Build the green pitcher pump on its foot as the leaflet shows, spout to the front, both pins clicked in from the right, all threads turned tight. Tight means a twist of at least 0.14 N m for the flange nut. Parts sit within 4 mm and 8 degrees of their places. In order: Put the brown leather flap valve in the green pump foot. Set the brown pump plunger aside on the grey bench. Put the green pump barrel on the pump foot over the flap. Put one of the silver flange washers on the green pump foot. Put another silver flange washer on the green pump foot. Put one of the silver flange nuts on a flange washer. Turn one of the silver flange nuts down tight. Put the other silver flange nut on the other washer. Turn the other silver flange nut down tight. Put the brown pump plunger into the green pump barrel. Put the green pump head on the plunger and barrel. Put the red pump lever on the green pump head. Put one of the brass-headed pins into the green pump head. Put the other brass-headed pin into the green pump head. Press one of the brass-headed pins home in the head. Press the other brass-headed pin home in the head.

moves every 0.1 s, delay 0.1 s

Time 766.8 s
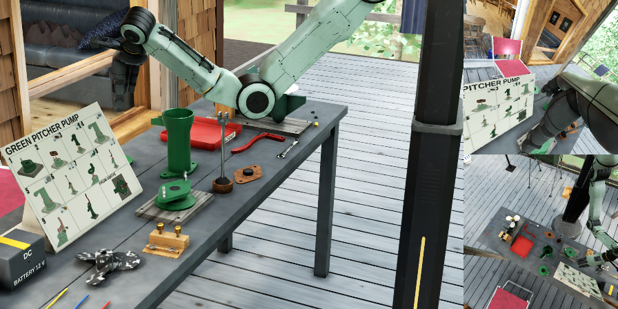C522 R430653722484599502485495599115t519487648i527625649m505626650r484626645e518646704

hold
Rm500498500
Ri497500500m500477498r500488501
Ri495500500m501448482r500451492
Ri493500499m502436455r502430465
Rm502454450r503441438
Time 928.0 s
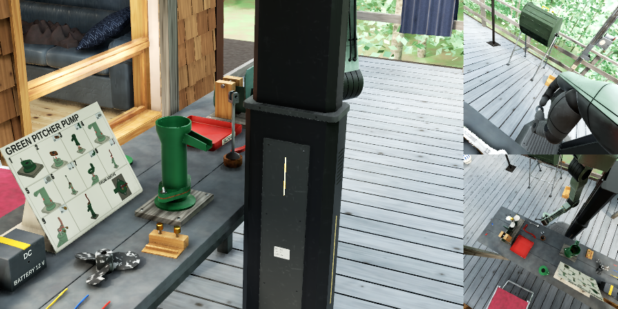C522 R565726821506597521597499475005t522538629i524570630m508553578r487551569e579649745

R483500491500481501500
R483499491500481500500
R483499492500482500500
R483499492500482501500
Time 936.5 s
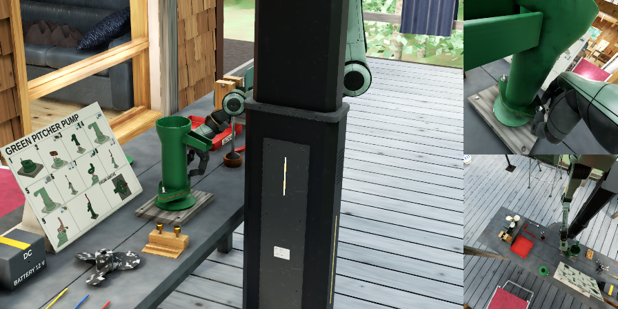C522 R470725754491598480401494516012t522534629i524578631m508553586r487548576e589649760

Rm500500502r500500502
hold
hold
R500485500t500501500i500499500
R499472503t500503499i500497499m500500498r500500498
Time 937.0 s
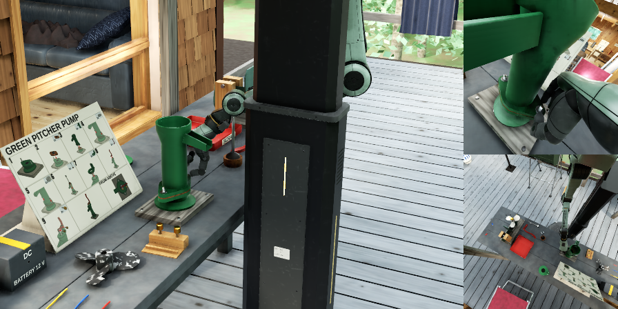C522 R470725754491598480401494516014t522533629i523580631m508553589r487548579e589649760

R494474517500502499500t500501500i500499500m500500501r500500501
R488482532500504498500t500503499i500498499m500500499r500500499
R483490543500504497500t500500501i500500501m500500502r500500501
R482495548501505497500
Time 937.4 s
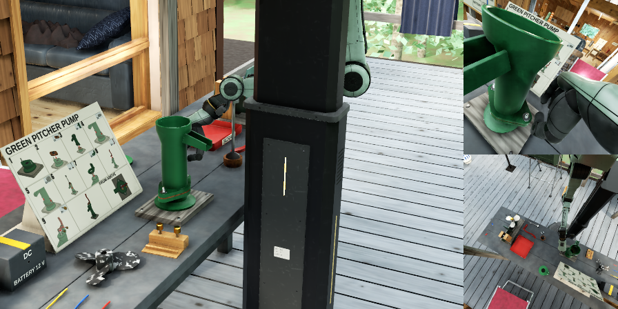C522 R468714761492598480402495519011t522535628i523578630m508553589r487548579e587649758

R484498549501506497500t500499500
R486499548501506496500
R488498546502506496500i500500499
R489499541502505497500
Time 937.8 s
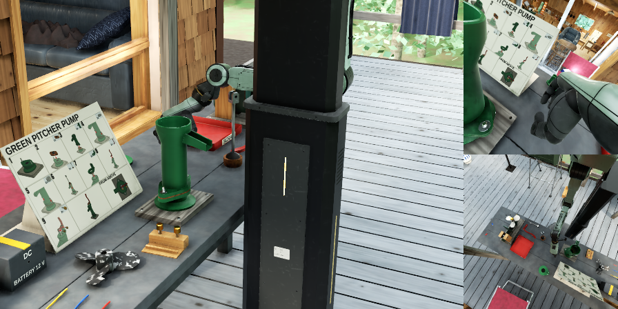C522 R459712785495598481404501528011t522535629i523578631m508553590r487548579e570651760

R489500533501505497500
R489499525501505497500
R493499514
hold
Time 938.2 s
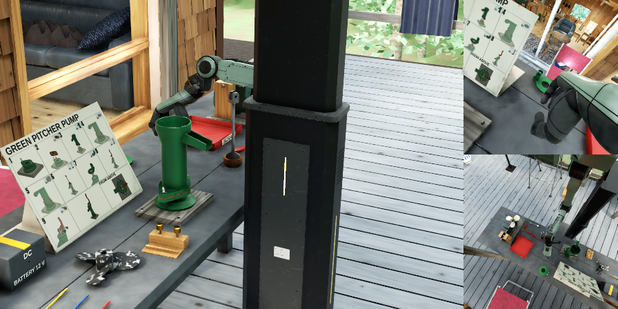C522 R455712798498598481406504534011t522535628i523578630m508553590r487548579e563651764

hold
hold
hold
B505500500
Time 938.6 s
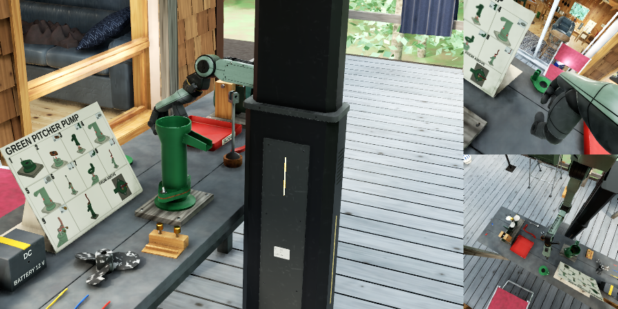C522 R455712799498598482406504535011t522535628i523578630m508553590r487548579e562651764

B515500501
B525500502
B533500502
B541500503
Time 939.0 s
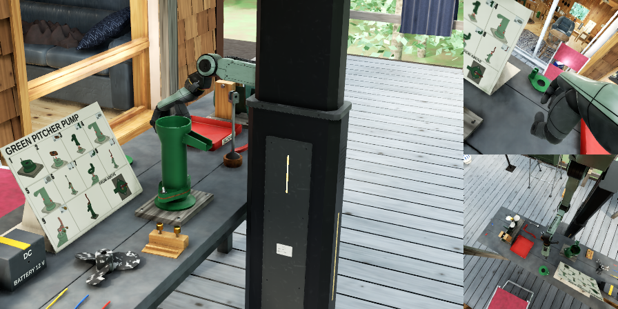C522 R458712805498598483406504535011t522535628i523578630m508553590r487548579e567651773

B548500504
B553500504
B556500504
B558500504
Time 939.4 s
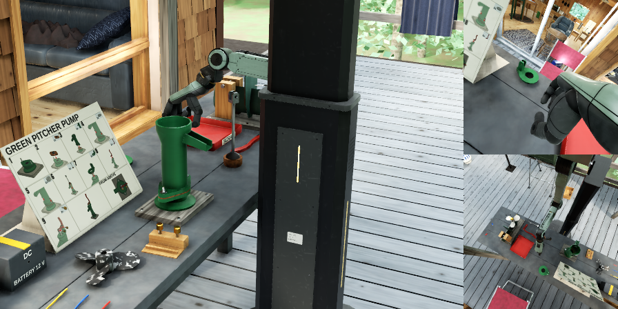C522 R467712825498598483406504534011t522535628i523578630m508553590r487548579e576651794

B558500504
B555500504
B551500504
B546500504
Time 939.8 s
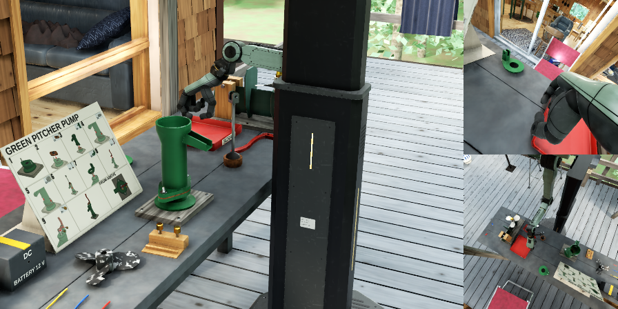C522 R476712845498598482406504533011t522535628i523578630m508553590r487548579e584651812

B539500503
B530500502
B521500501
B511500501
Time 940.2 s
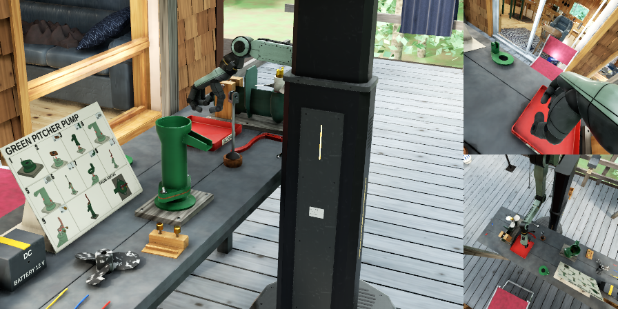C522 R482712860498598482405504532011t522535628i523578630m508553590r487548579e591651828

hold
hold
hold
hold
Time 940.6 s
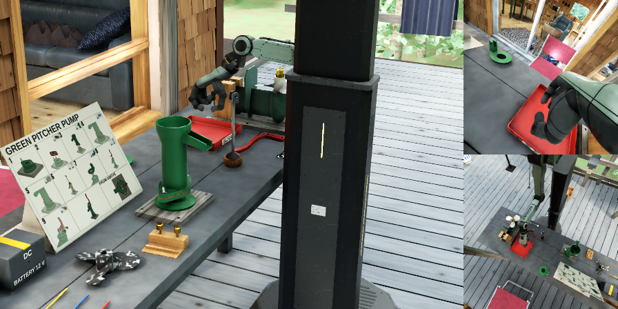C522 R483712861499598482405504531011t522535628i523578630m508553590r487548579e592651830

hold
R513498507500501500500
R526496514
R533490521499502500500
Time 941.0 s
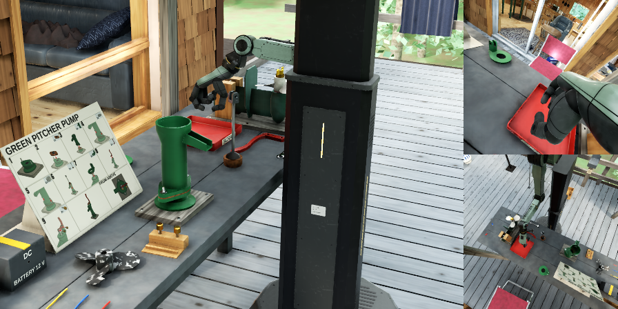C522 R485712863499598482405504532011t522535628i523578630m508553590r487548579e594651830

R535484528499504499500
R534479532499504499500
R531476533499504499500
R529472533500504499500
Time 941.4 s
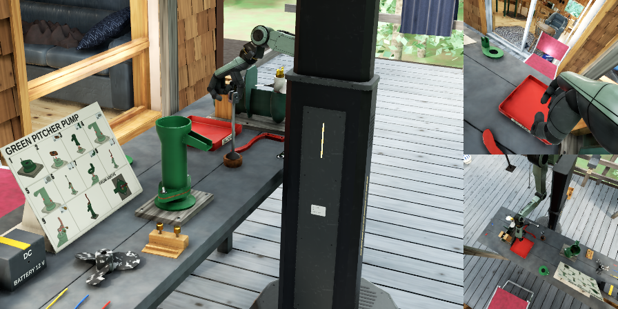C522 R500705875498598481407505537011t522535628i523578630m508553590r487548579e599651826

R528470531500504499500
R527468531499504499500
R526467532499504499500
R526467532499504499500
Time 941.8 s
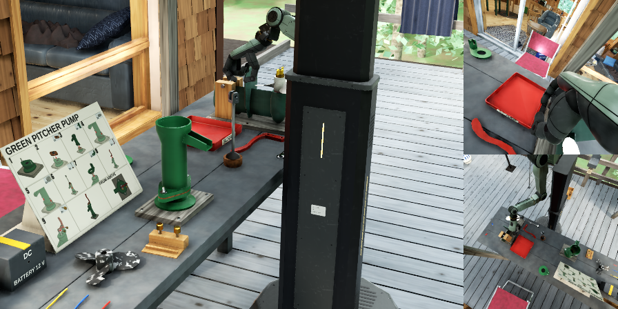C522 R513692889496598480410505543011t522535628i523578630m508553590r487548579e599651826

R526467531499504499500
R527467532499504499500
R528468531499504499500
R529469531500504500500
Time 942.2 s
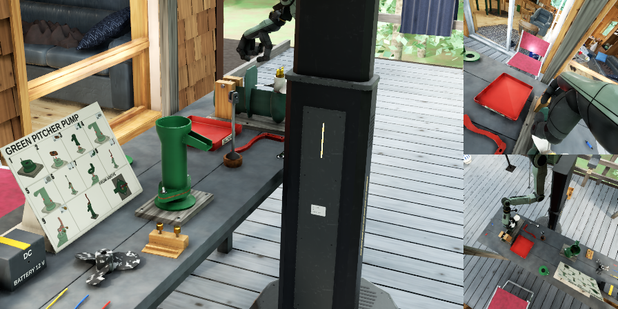C522 R525677903494598479413505548011t522535628i523578630m508553590r487548579e595651833

R531470531500504500500
R533473531499505500500
R535476531499505500500
R538481531499505500500
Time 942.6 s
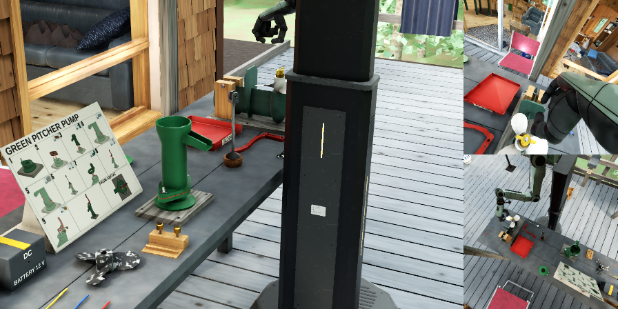C522 R538664917492598480416504554011t522535628i523578630m508553590r487548579e593649844

R541488530500505500500
R543498528500506501500
R544508526500506501500
R541520521500505500500
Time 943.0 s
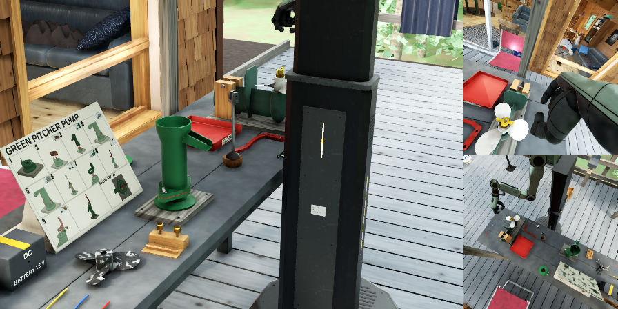C522 R556659930488597480421503561011t522535628i523578630m508553590r487548579e596648853

R537530516501505500500
R532538511501504500500
R527543507501504500500
R522547504501503500500
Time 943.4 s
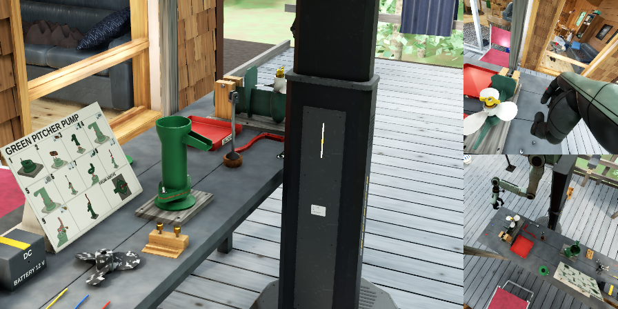C522 R574674938485597481426502567011t522535628i523578630m508553590r487548579e600648851

R518550501501502500500
R514551499501502500500
R511552498501502499500
R508552497501502499500
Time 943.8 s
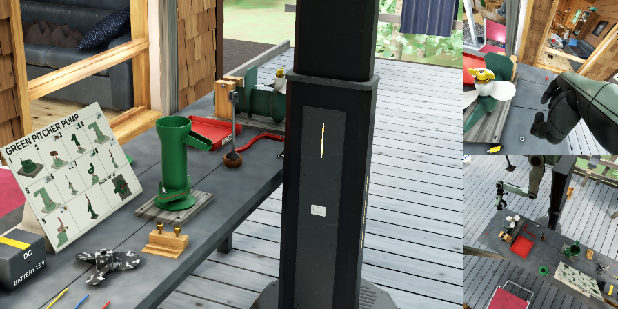C522 R581693939483597481428501569011t522535628i523578630m508553590r487548579e601649848

R506552496
R505550495501501500500
R505547496
R503542496501501499500
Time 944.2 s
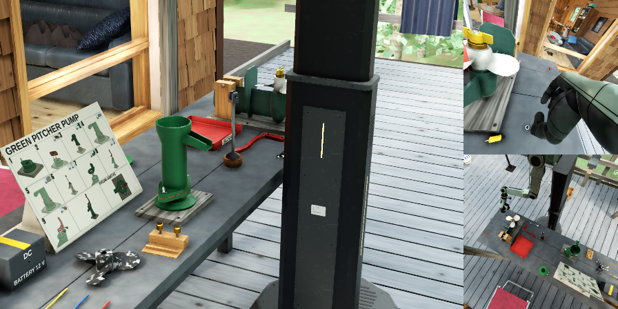C522 R584716937482597482429500571011t522535628i523578630m508553590r487548579e602649847

R501535496
R498527496
R497519497
R498510498
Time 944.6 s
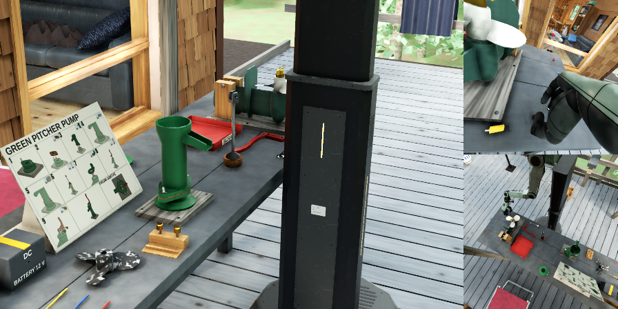C522 R585733936482597482430500571011t522535628i523578630m508553590r487548579e602649849

R499503499
hold
hold
hold
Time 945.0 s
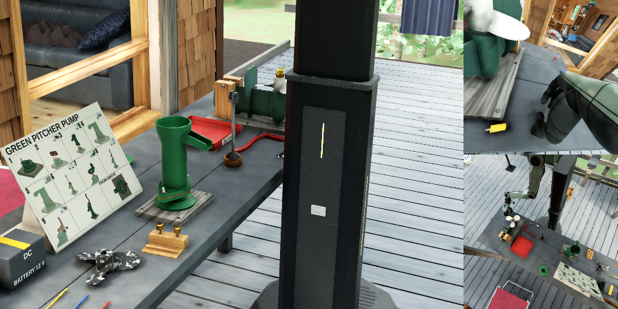C522 R584735935483597483430500571011t522535628i523578630m508553590r487548579e602649849

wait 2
R503504501
R505507502
R505507502
R504506502
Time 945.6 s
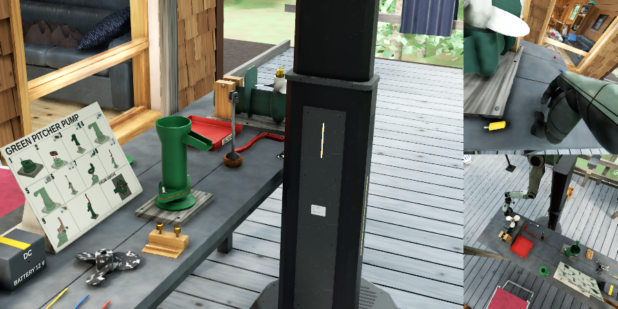C522 R585736936483597483430500571011t522535628i523578630m508553590r487548579e603648850

R502503501
R500501500
hold
hold
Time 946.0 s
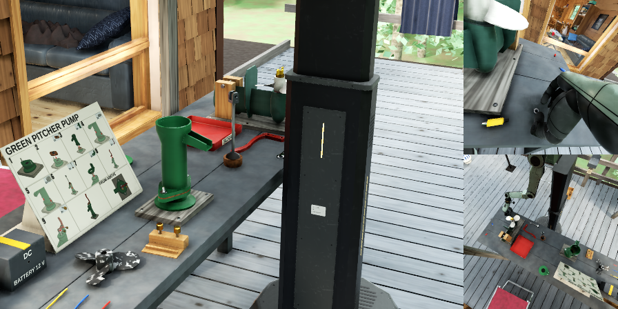C522 R586738936483597483430500571011t522535628i523578630m508553590r487548579e603648852

hold
hold
hold
R500501500500508500500
R499504500500514501500
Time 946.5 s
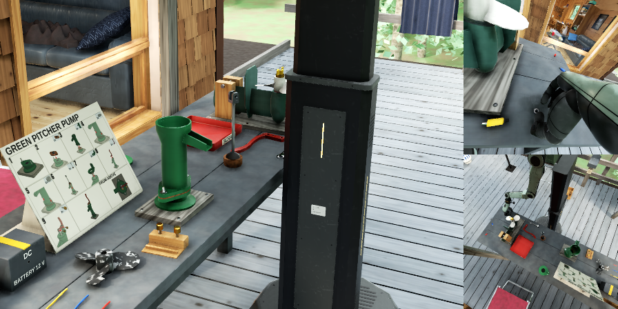C522 R586738936483597483431500573011t522535628i523578630m508553590r487548579e603648852

R498506498500514501500
R498508499500512500500
R497511499501507499500
R497512498
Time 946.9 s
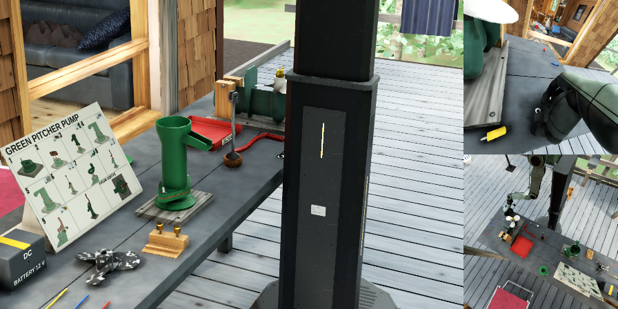C522 R586741936479597487447500585011t522535628i523578630m508553590r487548579e602649845

R499508499500500500500
R500502500
hold
hold
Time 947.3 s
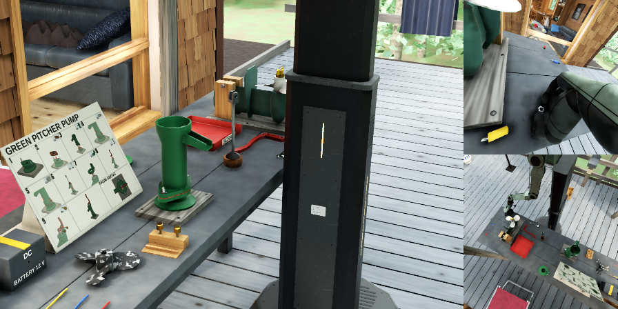C522 R585744936479597487447500585011t522535628i523578630m508553590r487548579e601649846

R500500500
R500501500
hold
R500501500
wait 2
Rt499503501i500497501
Rt500504501i501496501
Ri501495500
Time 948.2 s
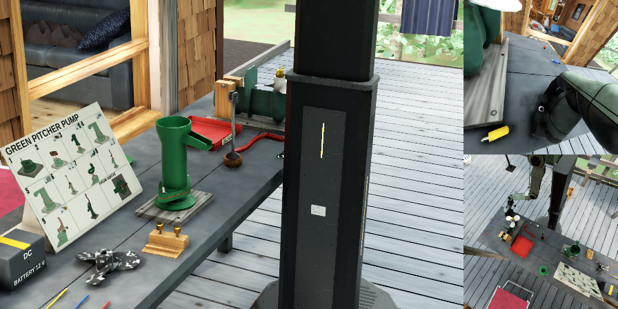C522 R585744936479597487447500585009t522536628i523577631m508553590r487548579e601649846

Rt500503500i501495500
Ri500495500
Ri500495500
Rt499502500i500495500
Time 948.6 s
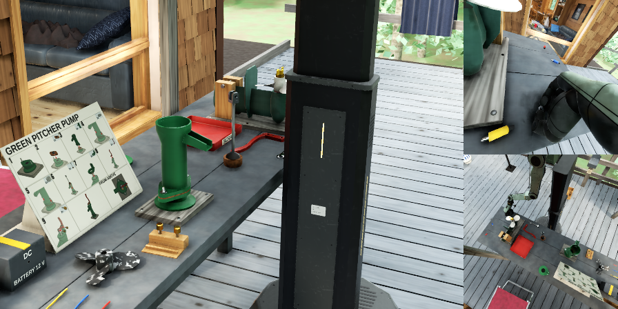C522 R585744936479597487447500585002t523540628i524570631m508553590r487548579e601649846

Rt500503500i501495500
Rt500499500i500499499m500500499
R500502500t500502499i500498498m500500497r500500498
Rm500499496r500500496
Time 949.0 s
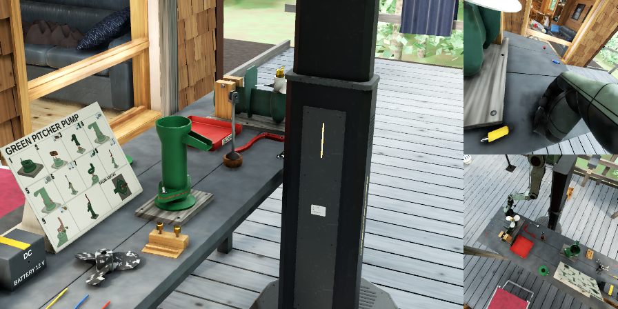C522 R585744936479597487447500585001t523540628i525568631m508553589r487548579e601649846

Rt500503500i501496499m500500496
Rm500500496r500500496
Rm500500496r500500497
Rt500503499m500500496r500500497
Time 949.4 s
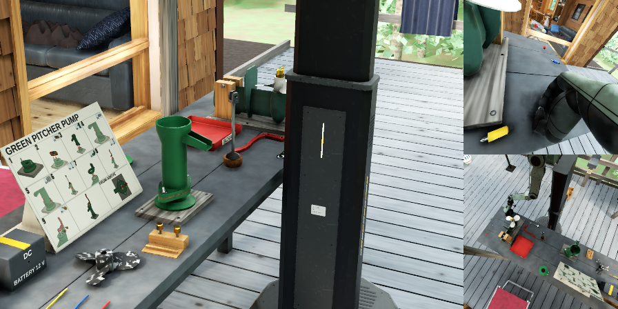C522 R585744936479597487447500585001t523540628i525567631m508553584r487548574e601649846

Rm500500496r500501497
hold
Rm500501497r500501498
hold
Rr500501498
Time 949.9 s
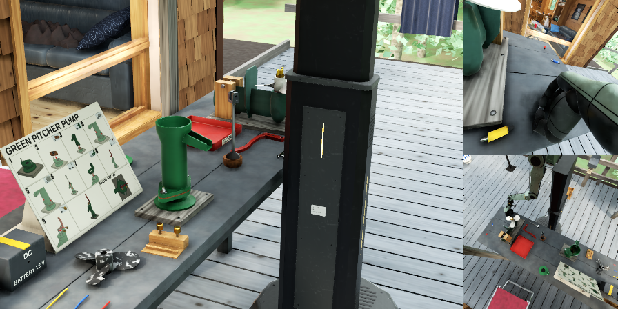C522 R585744936479597487447500585001t523540628i525567631m508553579r487550571e601649846

hold
hold
R500491500
R500481500500501500500
R501471502500502500500i500497498r500500501
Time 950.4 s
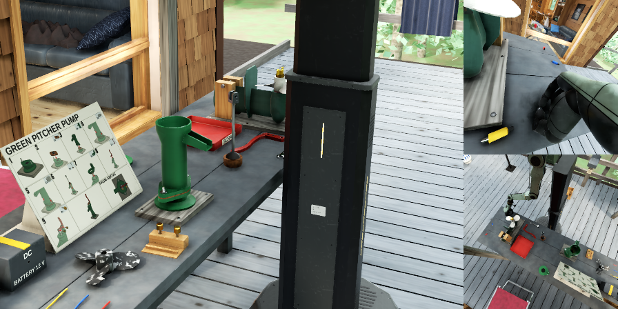C522 R585741936479597487448500585001t523540628i525567631m508554578r487550569e601649845

R502464504499505501500t500505499i500496498
R505462510499510502500
R507465515498515502500r500501500
R509466518498517502500t501504498
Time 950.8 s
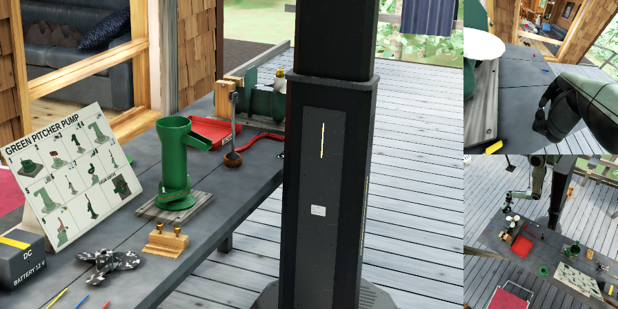C522 R586726939476597489458500591001t522540629i524567631m508554578r487550570e600650839

R510466518498517502500
R510466517498517502500
R510466517498517502500
R510466517499517502500
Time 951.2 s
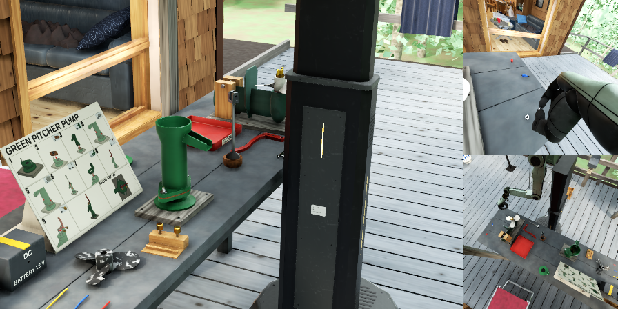C522 R591710947471595493484502599001t523540629i524567631m508554578r487551570e600650838

R510466517499517502500
R509466517498517502500
R508465518498517502500
R507465518498517502500
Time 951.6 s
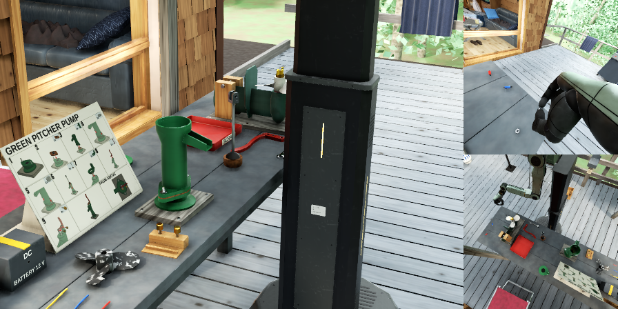C522 R595695955467594500511504599001t523540629i524567631m508554578r487551570e600650840

R505466517499517502500
R502468517499516502500
R500472515498515501500
R495477513499512501500
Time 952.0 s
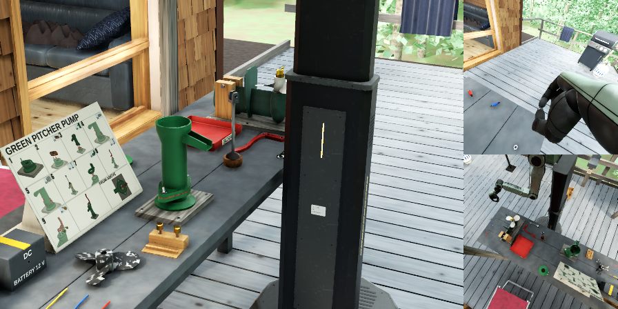C522 R596680963464593507536507593001t523540629i524567631m508554578r487551570e600649846

R492482511499509501500
R494490506
R498497502500501500500
hold
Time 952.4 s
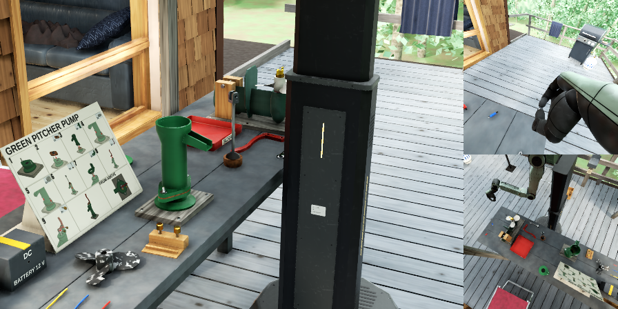C522 R594673967464593509546509588001t523540629i524567631m508554578r487551570e599648852

R501500500t500503499i500497499m500500501r500499501
Rm500499502r500499502
Rm500499503 B498500500
Rr500499502 B494500500
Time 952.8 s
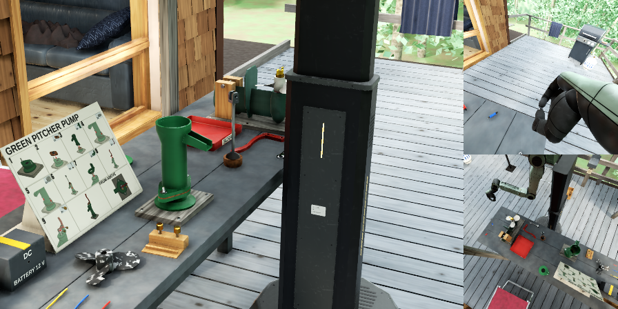C522 R594673967464593510546509588001t522540629i524567632m508553579r487550571e599648852

B490500500
B486500499
B482500499
B478500499
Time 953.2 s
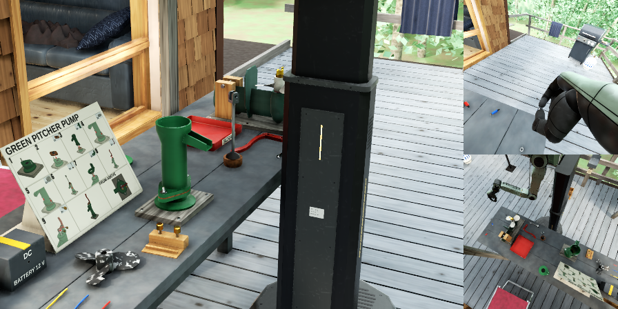C522 R592674961464593509546509588000t522540629i524567632m508553581r487549572e597648846

B474500499
B470500499
B466500498
B463500498
